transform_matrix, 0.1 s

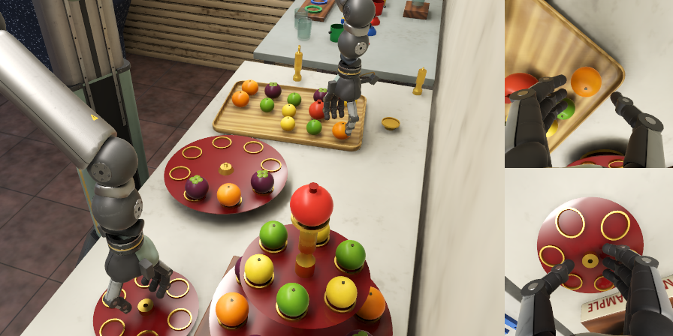R 604 -332 846, 0 0 -100, -5 100 0, 43, tips 0 -32 145, 23 29 146, 0 29 146, -23 29 146. L 536 395 864, 0 -1 -100, 89 -46 1, 67, tips 0 43 145, 23 -42 147, 0 -42 147, -23 -42 147. Base. Camera 1129 -557 1585, -55 55 -63, 71 70 0
right matrix: -0.999 -0.053 -0.004 0.604 -0.053 0.999 -0.001 -0.332 0.004 0.000 -1.000 0.846; gripper: 0.043; thumb: 0.000 -0.032 0.145; index: 0.023 0.029 0.146; middle: 0.000 0.029 0.146; ring: -0.023 0.029 0.146
left matrix: 0.456 0.890 -0.001 0.536 0.890 -0.456 -0.014 0.395 -0.013 0.006 -1.000 0.864; gripper: 0.067; thumb: 0.000 0.043 0.145; index: 0.023 -0.042 0.147; middle: 0.000 -0.042 0.147; ring: -0.023 -0.042 0.147
base: 0.000 0.000 0.000

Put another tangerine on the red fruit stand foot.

right thumb: 0.000 -0.031 0.145; index: 0.023 0.029 0.147; middle: 0.000 0.029 0.147; ring: -0.023 0.029 0.147
left matrix: 0.456 0.890 -0.001 0.536 0.890 -0.456 -0.014 0.396 -0.013 0.006 -1.000 0.860; gripper: 0.068
